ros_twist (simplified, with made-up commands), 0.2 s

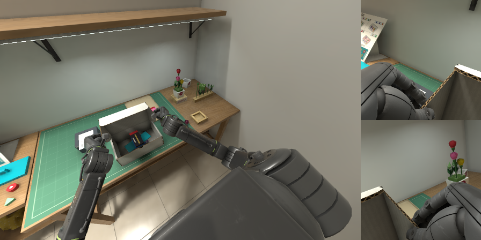R 596 -185 198, 70 45 -55, 62 -77 15, 0, tips 16 33 105, 19 45 105, 7 43 104, -8 35 47, -18 35 43. L 595 81 198, 70 -45 -56, -61 -77 -15, 0, tips 15 -34 104, 16 -46 105, 3 -43 105, -10 -43 101, -23 -41 92. Base. Head -33 47. Camera 119 -45 662, 57 -37 -73, -55 -84 0

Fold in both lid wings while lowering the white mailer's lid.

right_twist: {linear: {x: -0.049, y: 0.038, z: -0.046}, angular: {x: -0.06, y: -0.35, z: -0.10}}
right_gripper: {position: 0.000}
right_thumb: {thumb_x: -0.009, thumb_y: 0.002, thumb_z: -0.002}
right_index: {index_x: 0.000, index_y: 0.000, index_z: 0.000}
right_middle: {middle_x: 0.000, middle_y: 0.000, middle_z: 0.000}
right_ring: {ring_x: -0.004, ring_y: 0.008, ring_z: -0.007}
right_little: {little_x: 0.000, little_y: 0.000, little_z: 0.000}
left_twist: {linear: {x: -0.045, y: -0.038, z: -0.050}, angular: {x: 0.07, y: -0.36, z: 0.10}}
left_gripper: {position: 0.000}
left_thumb: {thumb_x: -0.010, thumb_y: 0.001, thumb_z: 0.000}
left_index: {index_x: -0.001, index_y: -0.006, index_z: 0.003}
left_middle: {middle_x: 0.004, middle_y: -0.006, middle_z: -0.004}
left_ring: {ring_x: 0.000, ring_y: 0.005, ring_z: 0.000}
left_little: {little_x: 0.000, little_y: 0.000, little_z: 0.000}
cmd_vel: {linear: {x: 0.000, y: 0.000}, angular: {z: 0.00}}
head: {pan: 0.00, tilt: 0.00}
